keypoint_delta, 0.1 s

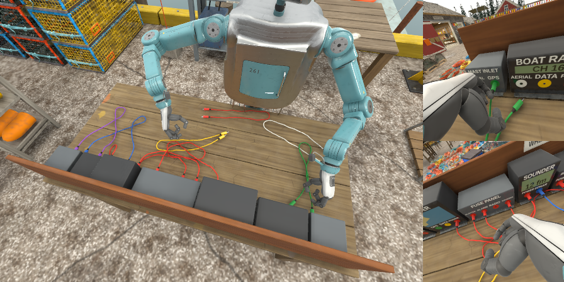R -137 690 462, 80 57 -21, -56 56 -61, 15, tips 18 26 107, 17 68 108, 7 43 74. L 380 798 204, -44 89 -13, -29 0 96, 14, tips 17 -26 106, 17 -67 108, 6 -43 74. Base. Camera 1672, -2 86 51, 100 3 0

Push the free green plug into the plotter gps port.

R500500500502498503497503497t500500500i499501500m500500499 L476529494499500505502500496t500500500i500500500m500500500 B500500500
